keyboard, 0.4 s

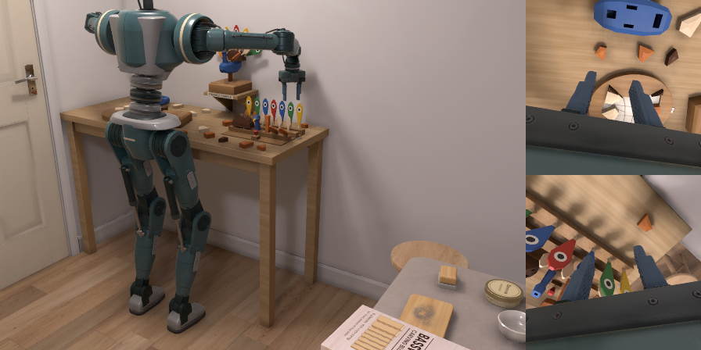R 129 499 2269, -1 100 -1, 95 1 30, 53. L -631 467 2697, 0 100 -2, 76 -1 -65, 45. Base. Camera 643, 0 36 93, 100 0 0

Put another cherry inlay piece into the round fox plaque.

R> d56 f67 w4 e17 L> a19 f91 w7
